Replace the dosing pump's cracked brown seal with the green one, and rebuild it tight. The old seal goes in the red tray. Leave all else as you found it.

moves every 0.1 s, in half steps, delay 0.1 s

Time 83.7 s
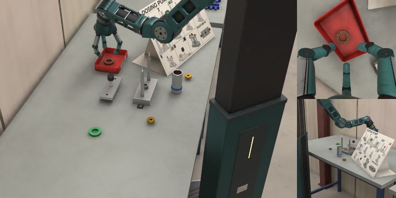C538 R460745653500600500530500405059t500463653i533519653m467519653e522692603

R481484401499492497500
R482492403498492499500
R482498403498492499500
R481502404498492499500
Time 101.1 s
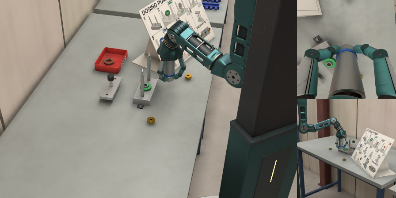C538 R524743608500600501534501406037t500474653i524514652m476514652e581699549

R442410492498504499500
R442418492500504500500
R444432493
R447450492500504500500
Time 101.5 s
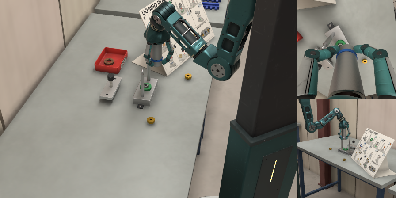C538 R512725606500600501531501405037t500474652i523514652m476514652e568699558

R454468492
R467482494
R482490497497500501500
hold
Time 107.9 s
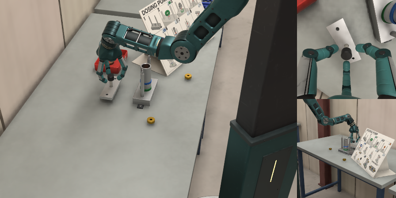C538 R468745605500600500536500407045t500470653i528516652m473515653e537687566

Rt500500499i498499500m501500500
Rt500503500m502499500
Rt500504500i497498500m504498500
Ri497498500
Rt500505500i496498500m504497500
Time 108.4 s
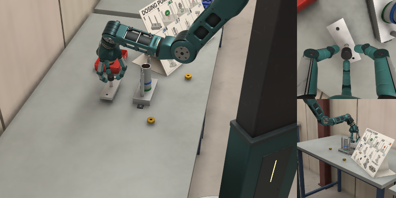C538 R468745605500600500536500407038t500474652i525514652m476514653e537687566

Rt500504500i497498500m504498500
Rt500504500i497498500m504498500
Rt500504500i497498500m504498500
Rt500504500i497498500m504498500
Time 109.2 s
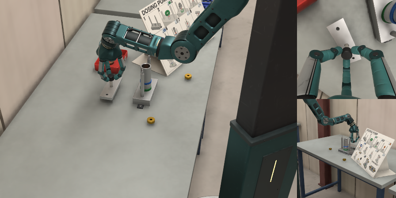C538 R468745605500600500536500407024t500480653i518510653m483510653e537687566

Rt500516493i485491490m519489490
Rt500517492i483490489m520488489
hold
R500492500
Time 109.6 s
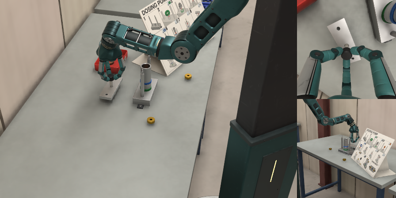C538 R468745605500600500536500407020t500482652i516509652m484509652e537687566

R503482499m518489490
R509468501m518489490
R519454501
R533436501t500517492i481489489m521487488
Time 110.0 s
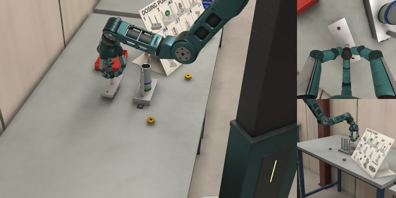C538 R470740605500600500536500407020t500482652i516509652m484509652e537688566

R546422500t500519490i479487486m523486485
R554414499t500521489i476486484m525484484
R556410500m525484483
R558414501i477486484m525484483
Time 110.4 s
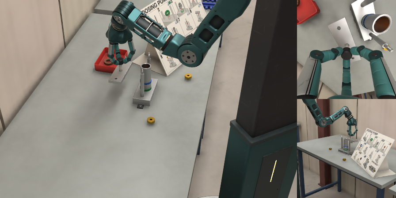C538 R480723605499600500536500407019t500482652i516509651m485509652e542690566

R556420500m525484483
R556436500m525484484
R556454500m525484484
R556474500m525484484
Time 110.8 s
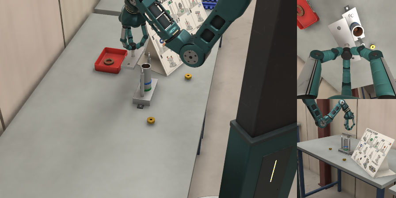C538 R492708605499600500536500407019t500482652i516509651m485509652e545691567

R552490499m525484483
R539506500m525484483
R523514502m525484483
R512510501m525484483
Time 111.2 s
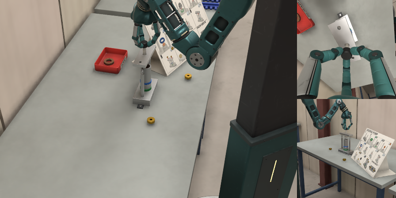C538 R502707605500600500536500407019t500482652i516509651m485509652e550694566

Rm525484483
Rm525484483
Rm524484483
R501498498500498500500t500524486i473484481m528482479
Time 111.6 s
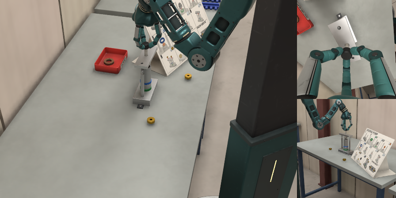C538 R503708605500600500536500407019t500482652i516509651m485509652e552694565

R498500499500494500500t500529481i468481474m534479472
R497502498500490500500t500530481i467480473m534478471
R498504499500492500500m534478471
R500504500m534478471
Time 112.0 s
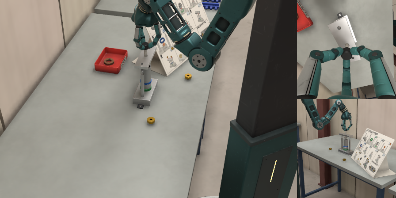C538 R502708605500600500541500409018t500483652i516509651m485509652e552694565

R500508500m534478471
R500512500m534478471
R500514500m534478471
R500516500m534478471
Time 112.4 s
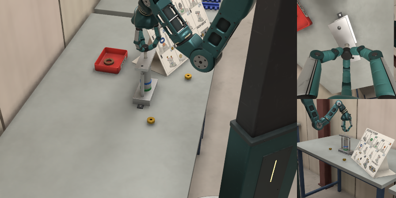C538 R502711605500600500542500409018t500483652i516509651m485509652e554695565

R501522498i467480473m534478471
R501524498m534478471
R500524500m534478471
R502524501m534478471
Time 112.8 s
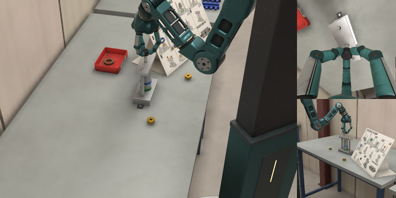C538 R502716605500600500542500409018t500483652i516509651m485509652e556696563

R502522501m534478471
R500520500m534478471
R500518500t500527483i469482476m532479474
R501514498t500522488i476485483m525482482
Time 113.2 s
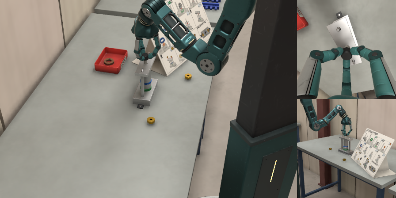C538 R502721605500600500542500409018t500483652i516509651m485509652e559697562

R500508500t500521489i476485484m525482483
Rt500524486i473484480m528481479
R500506500500500500500t500527484i470482477m531479475
R500506500t500529481i467480473m534477471
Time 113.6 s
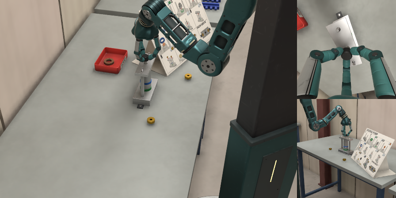C538 R502722605500600500542500409019t500483652i516509651m485509652e560697562

Rt500523487i474484481m527482480
Rt500508496i490494495m510493495
Rt500499500i500500501m500500501
Rt500499500i501501500m499501500
Rt500499500i501501500m499501500
Rt500498500i502501500m498501500
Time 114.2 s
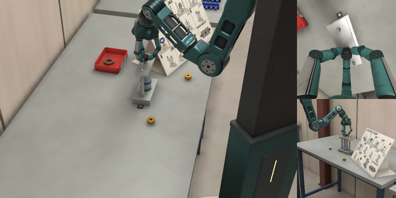C538 R502722605499600500542500409022t500481652i517510652m483510653e560697561

Rt500495500i504503500m495503500
Rt500493500i506503500m494504499
Rt500495501i504502501m496503500
hold
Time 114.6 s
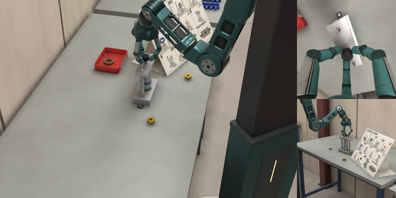C538 R502722605500600500542500409031t500476652i521512652m479512652e560697561

hold
hold
hold
R500486500t500497500i502501500m498501500
R500472500
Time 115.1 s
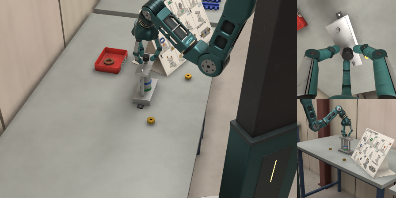C538 R502722605500600500542500409036t500474653i523513653m477513653e560697561

R500462500i502501500m498501500
R503460499
R510468507500504500500
R520480514500508500500
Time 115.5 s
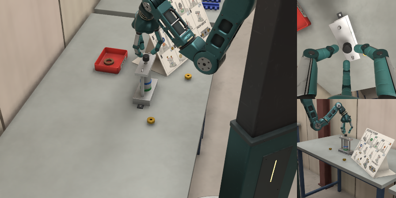C538 R502714605499600500541500409041t500471653i525514653m475514653e557696563

R537494523501514498500
R553504532501518498500
R563518536498522499500
R563530539500522500500
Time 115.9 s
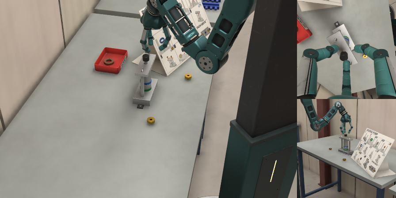C538 R512713611500600500530500405041t500471653i525514653m475514653e559696564

R561548538500522500500
R561560538500524500500
R561570538501524498500
R561574538501522498500
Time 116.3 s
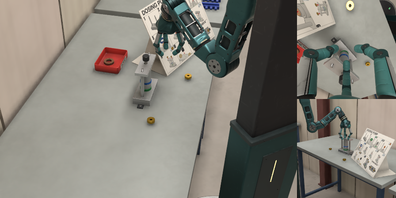C538 R525724619500600499513500401041t500471653i525514653m475514653e568698561

R561578538503522499500
R563578539503524499500
R561578538503524499500
R555578536502520501500
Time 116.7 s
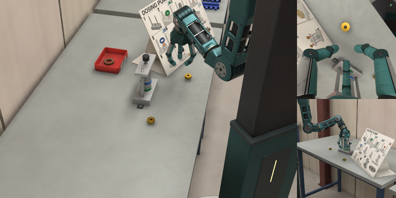C538 R539742628500600500495500400041t500471653i525514653m475514653e574699557

R542568527500516500500
R527552517501510498500
R511528508
hold
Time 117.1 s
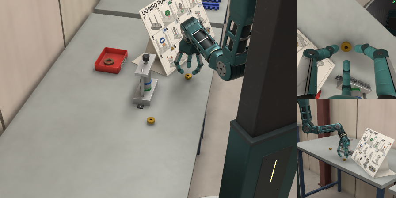C538 R548755633500600499485499401041t500471653i525514653m475514653e575699557

hold
R500498500
hold
hold
R501520503500502500500
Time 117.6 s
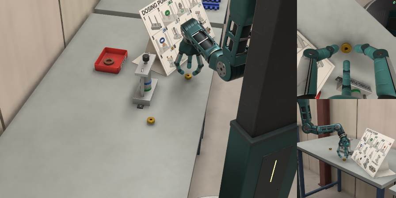C538 R548755633500600500485500401041t500471653i525514653m475514653e575699557

R501538503
R500534500
R498522499
hold
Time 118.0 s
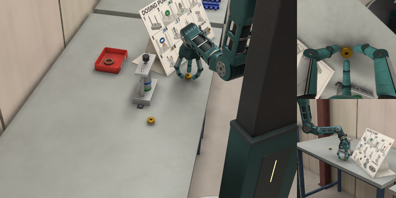C538 R548761633500600500484500401041t500471653i525514653m475514653e575699557

R500502500
hold
hold
Rt500506500i495497500m505497500
hold
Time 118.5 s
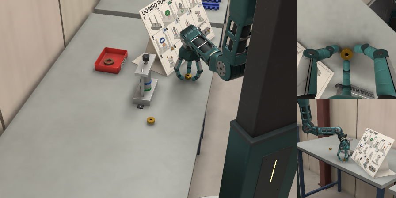C538 R548762633500600500484500401041t500471653i525514653m475514653e575699557

Rt500506500
Rt500506500i495497500m505497500
Rt500506500i495497500m505497500
Rt500506500i495497500m505497500
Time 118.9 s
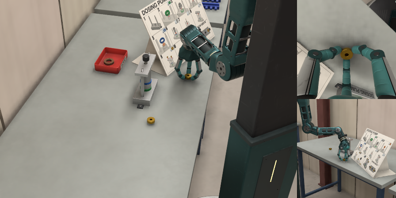C538 R548762633500600500484500401028t500478653i520511653m481511653e575699557

Rt500505497i494497497m505497497
R500502500t500512494i485491492m514492492
Rt500519490i477487486m523487486
Rt500520490i476486485m524486485
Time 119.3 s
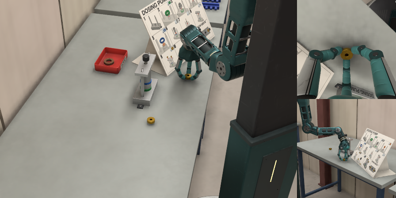C538 R548762633500600500484500401024t500480653i518510653m482510652e575699557

R500492500i476486485
R496478499
R486460495500502500500
R471442489
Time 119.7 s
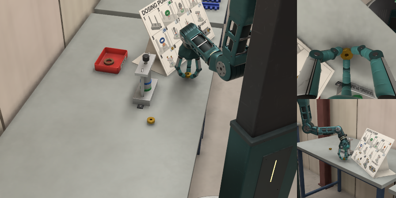C538 R547759633500600500484500401023t500481652i518510652m483510652e575699557

R454428485500502500500
R443420480
R437416478500504500500
R437416478
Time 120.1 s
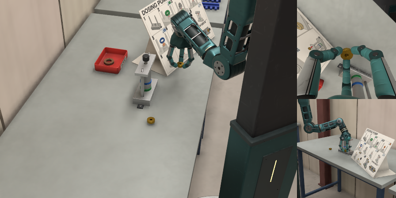C538 R537743629500600501483501402023t500481652i518510652m483510652e573699559

R436418480497504501500
R437420478
R437428478497502501500
R437442478498502499500
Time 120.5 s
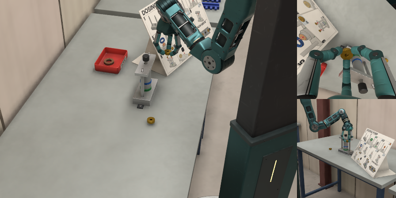C538 R523725624500600501480501402023t500481652i518510652m483510652e564697565

R439460479500504500500
R440478481
R449496482498502499500
R465510488
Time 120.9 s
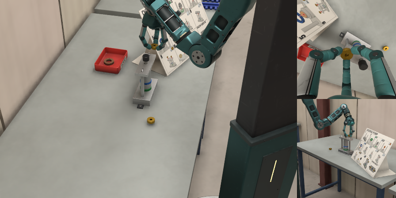C538 R510718620500600501478501402023t500481652i518510652m483510652e553694569

R480512494499502502500
R492506497
hold
hold
